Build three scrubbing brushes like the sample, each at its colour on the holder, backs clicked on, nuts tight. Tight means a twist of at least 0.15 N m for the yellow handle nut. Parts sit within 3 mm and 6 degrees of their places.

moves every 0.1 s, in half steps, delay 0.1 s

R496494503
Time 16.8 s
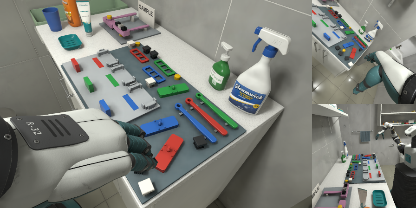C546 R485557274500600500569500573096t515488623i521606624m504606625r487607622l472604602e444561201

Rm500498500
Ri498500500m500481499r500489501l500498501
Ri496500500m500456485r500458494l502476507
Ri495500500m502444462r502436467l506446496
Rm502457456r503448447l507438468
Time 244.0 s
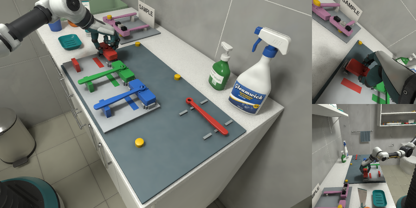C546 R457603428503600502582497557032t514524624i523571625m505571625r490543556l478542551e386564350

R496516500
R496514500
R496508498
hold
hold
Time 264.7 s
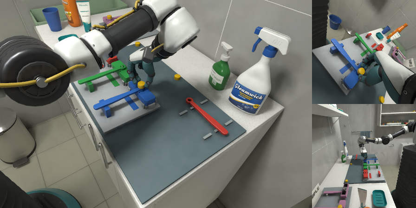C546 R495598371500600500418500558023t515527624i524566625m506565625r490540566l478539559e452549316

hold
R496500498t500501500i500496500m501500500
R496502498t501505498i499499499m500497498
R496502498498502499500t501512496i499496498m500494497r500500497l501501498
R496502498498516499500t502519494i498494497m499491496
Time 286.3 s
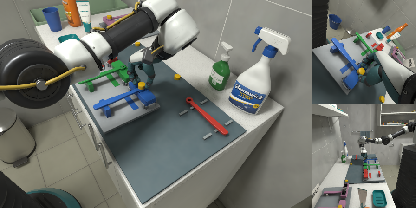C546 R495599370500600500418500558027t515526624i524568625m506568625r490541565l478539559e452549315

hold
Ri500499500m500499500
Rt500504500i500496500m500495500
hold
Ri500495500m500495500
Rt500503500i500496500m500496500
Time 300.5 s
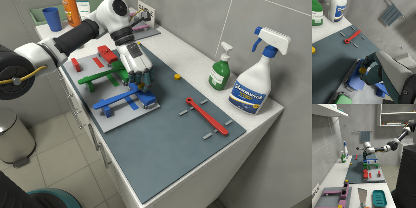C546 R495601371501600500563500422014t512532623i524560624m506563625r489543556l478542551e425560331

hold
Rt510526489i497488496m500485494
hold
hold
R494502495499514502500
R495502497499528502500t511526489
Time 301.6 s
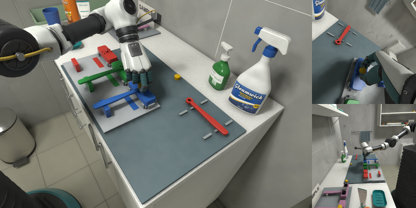C546 R495601371501600500540499408014t513532623i524560625m506563625r489543556l478542551e429549335

hold
Rt512526489m499485493
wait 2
Rt506514496i498494498m500492497
Rt499500500i500499500m501500500
Rt500498500i500502500m501502500
Rt500496500i500504500m500504500
R493500496t501493500i500509500m500508500r500499502l500499501
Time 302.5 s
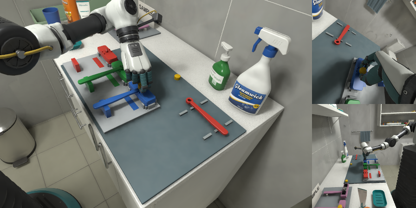C546 R495601371501600500539500408018t513530624i525562625m506565625r489543556l478542551e430549336

Rt502492500i499509500r501496504l501498505
Rt502495500i499507500m500503500r500499505l501499504
Ri499503500r500499503l501498504
Ri500500501r500500506l501499504
Rt500500501i500499500l500499504
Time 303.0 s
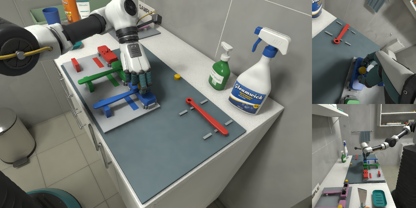C546 R495602371500600500539500408034t515523624i524572625m506571625r490541561l478540555e430549335

Ri500499500l500500503
Rr500500502
hold
Rl501500501
R497490501500492500500
R497482501500478500500
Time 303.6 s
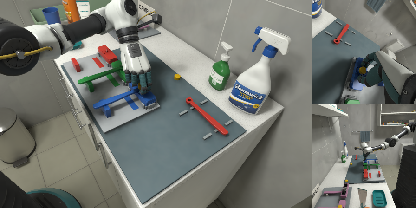C546 R495602371500600500539500408033t515523625i524571625m506571625r490540566l479539559e430549336

R495480502500456500500
R494488499500434500500
R495492497500420500500
R497494496500412500500
R496494498500414500500
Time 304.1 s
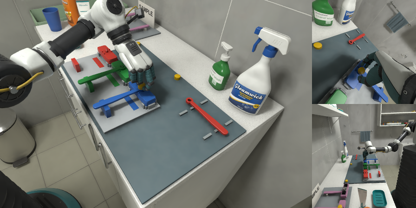C546 R494599371500600500580500439033t515523625i524571625m506571625r490540566l479539560e423564328

R496496498501430498500
R498496499501456498500
R497496501500480500500
R497496501498494499500
hold
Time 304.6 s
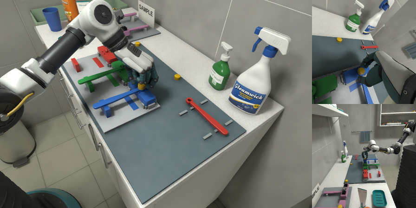C546 R495599371500600500598500479033t515523625i524571625m506571625r490540566l479539560e418575320

hold
hold
R499502497502500501500t500506500i500492500m500493500
R499508497i500490500m500489500
R501508498i500495500
Rt500505500m500495500
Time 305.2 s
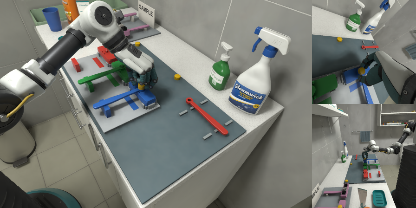C546 R495600371500600500598500480023t515527625i524565626m506565625r490540566l479539560e418575319

Rt500501500i500499500m501500500
R496496500t501512496i499493498m500496498r500500499l500500499
Rt502523492i498488496m500491495r500500497l500500497
Rt503529488i498485494m499486493
R497498501t502520493i498489497m500490496r500500497l501500497
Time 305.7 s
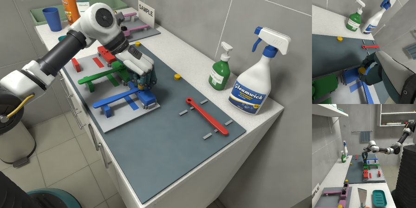C546 R495601371500600500598500480016t515531624i524562625m506562624r490540564l479539558e418575319

R496500500t502518494i498490497m500491497r500500497l501501497
R496502500
R496504498500504500500r500500497l500500498
R498504499500518500500t503519493m499491496r500500497l500500498
R498502499499536502500t503523492i498488496m499490496l500500498
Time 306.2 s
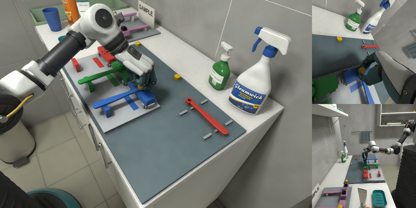C546 R495601371501600501597499477016t515531624i524562625m506561625r490540560l479540554e418575319

R498502499499546502500t504525491i498487496m499488495r500501497l500501498
R496502498499550502500t505527489i498487495
R495502497500552500500t507527489m500488494l500501499
R495502496500548500500t509526490m500487494r499501499l500501499
R495500496499532502500
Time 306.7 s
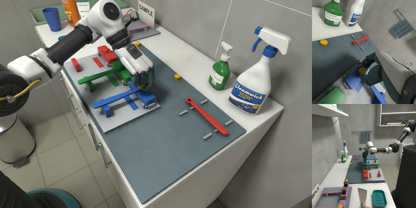C546 R495601371501600501580500440014t510532623i524560624m506562625r490541557l478541552e421568326

hold
Rt513526490i497488496r500502499
R495500497
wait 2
R496500498500520500500t513525490i497487495
R496500498500538500500
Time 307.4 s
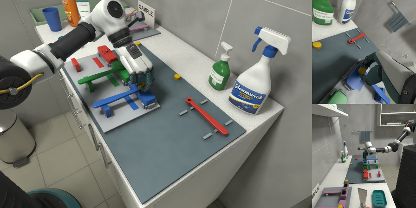C546 R495601371500600500575500433014t510532623i525561625m506561625r490543556l478541551e423565328

R498500499500548500500
R500500500500548500500t514524491i496485495m500489495
R500500500500534500500
R498500499t517523491i496485494m500490495
hold
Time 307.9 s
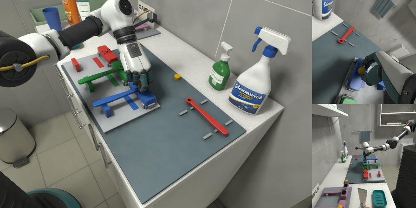C546 R495601371501600500549500413012t508533622i525562625m506559624r490543556l478541551e428554334

Rt519521492i496486495m500491496
hold
hold
Rt510511497i498493497m499496498
Rt498500500i501499500m500501501
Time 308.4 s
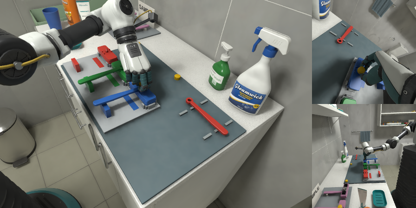C546 R494601370500600500548500412012t512533623i524563626m507558623r490543556l478541551e428554334

Rt497498500i501501500m500504501
Rt498496500i501503500m500506501
Rt502491501i500507500m500511501r500499502l500499501
Rt505490501i499508499m500512501r500496504l501497503
Rt506493501i498505500r500499505l501498505
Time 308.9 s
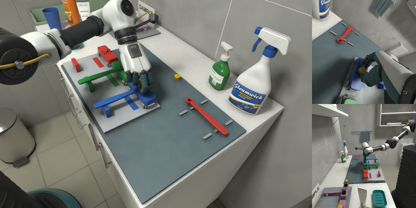C546 R495602371500600500547500412025t509527623i526568626m506566624r490543557l478541551e428553334

Rt504497501i499501500m500503501r500499503l500499503
Rm500499500r500501505l500500502
Rt501501500i500499500l500501503
Rt501501500m500499500
Rr500500502l500501503
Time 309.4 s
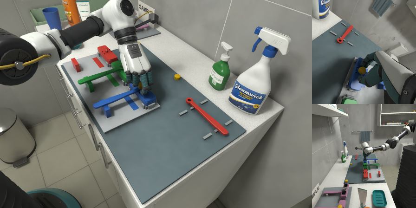C546 R495602371500600500547500412033t514522624i524571625m506571625r490541564l478539557e428554334

Rl500500502
Rr500499501
R497490501500494500500r500499501
R497482501500482500500l501499500
R497480501500460500500
R497488501500436500500
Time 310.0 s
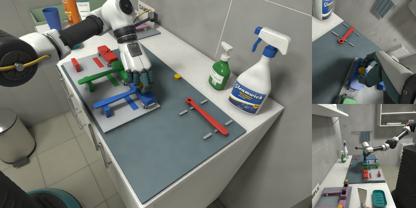C546 R495600371500600500552500415033t515523624i524571625m506571625r490540566l478540559e427555333

R496494500500420500500
R496494498500412500500
R496494498501424498500
R498496499501444498500
R498496499500468500500
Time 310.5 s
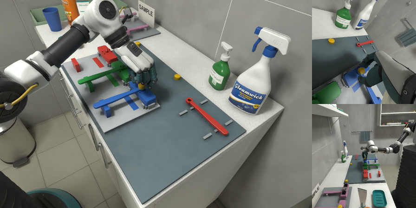C546 R495599371500600501593501464033t515523624i524571625m506571625r490540566l479539559e419572323

hold
hold
hold
hold
hold
R496502498t500510500i500490500m500490500
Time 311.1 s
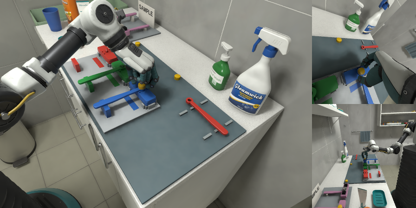C546 R495599371500600501597501478033t515523624i524571625m506571625r490540566l479539559e418574320

R497508501498500499500t501506499i499496499m500497499
Rt500503500i500496500m500496500
R497500501t500499500i500497500m500497500
Rt501511498i499493499m500493499r500500499l500500499
Rt502522493i498488497m500489496r500500497l500500497
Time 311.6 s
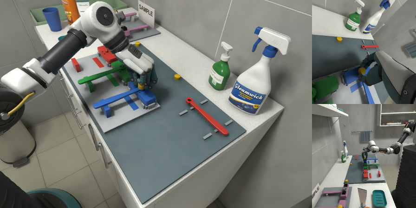C546 R495600371500600500597500478021t515528624i524564626m506565626r490540566l479539559e418574320

Rl501500497
Ri499490497m499489496r500500497
R498498499t501519494r500500497l501501497
R498500499
R496502498r500500497
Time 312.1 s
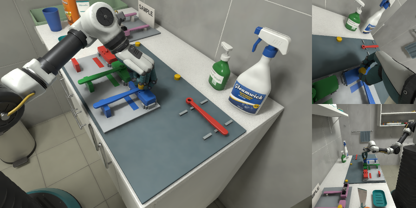C546 R495601371500600500597500478016t515531624i524561625m505562625r490540561l479539555e418574320

R496504498500504500500m500491496r500500497l500500498
R496502498500518500500t501521493i498491497l500500498
R496502500500534500500t502523491i498490496m500489495r500501498
R498502499500546500500t503526490i497488496m500488495r500501498l500501499
R496502498500550500500t505527489m500486494l500501499
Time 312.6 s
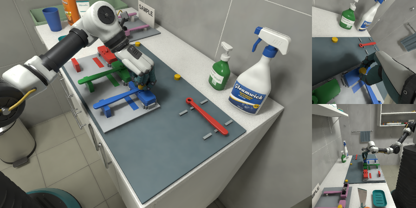C546 R495601371501600500593500462015t513532623i524560625m505563625r490540558l479540552e419573322

R496502498499552502500r499501499
R495502497499548502500t508527490l500501499
R494502495499532502500t511526490r499501499
hold
R492502494499506502500t514525491i498491497r500502499
